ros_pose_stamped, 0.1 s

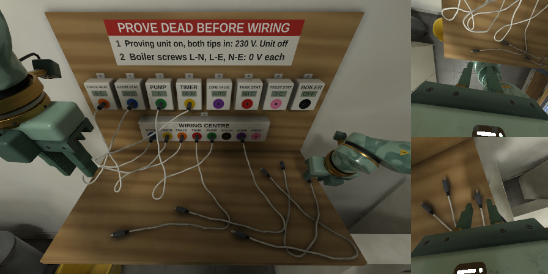R 507 -349 137, 41 -6 -91, -13 -99 0, 32. L 345 214 367, 13 -3 -99, -9 -100 2, 30. Base. Head 0 39. Camera 150 0 592, 78 0 -63, 0 -100 0
right_pose: {position: {x: 0.5065, y: -0.3490, z: 0.1369}, orientation: {x: 0.975, y: -0.066, z: 0.210, w: 0.016}}
right_gripper: {position: 0.0324}
left_pose: {position: {x: 0.3452, y: 0.2138, z: 0.3668}, orientation: {x: 0.997, y: -0.046, z: 0.065, w: 0.014}}
left_gripper: {position: 0.0304}
base: {forward: 0.0000, left: 0.0000, turn_left: 0.000}
head: {pan: -0.001, tilt: 0.681}

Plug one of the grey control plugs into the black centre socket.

right_pose: {position: {x: 0.5075, y: -0.3489, z: 0.1344}, orientation: {x: 0.975, y: -0.065, z: 0.210, w: 0.016}}
left_pose: {position: {x: 0.3454, y: 0.2139, z: 0.3667}, orientation: {x: 0.997, y: -0.046, z: 0.065, w: 0.015}}
head: {pan: 0.001, tilt: 0.680}
